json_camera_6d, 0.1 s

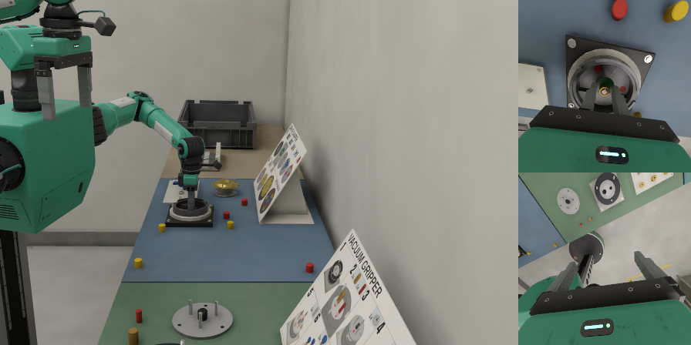R -340 -118 951, -3 95 31, -21 30 -93, 110. L -236 113 1857, -4 95 31, 6 31 -95, 29. Base. Camera 743, 3 -95 -31
{"right": {"position": [-0.340, -0.118, 0.951], "rotation": [0.978, 0.096, -0.186, -0.207, 0.299, -0.932], "gripper": 0.110}, "left": {"position": [-0.236, 0.113, 1.857], "rotation": [0.997, 0.016, 0.073, 0.064, 0.311, -0.948], "gripper": 0.029}, "base": [0.000, 0.000, 0.000]}

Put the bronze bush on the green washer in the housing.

{"right": {"position": [-0.340, -0.118, 0.951], "rotation": [0.978, 0.095, -0.187, -0.207, 0.299, -0.931], "gripper": 0.110}, "left": {"position": [-0.236, 0.114, 1.857], "rotation": [0.997, 0.016, 0.072, 0.064, 0.311, -0.948], "gripper": 0.029}, "base": [0.000, 0.000, 0.000]}
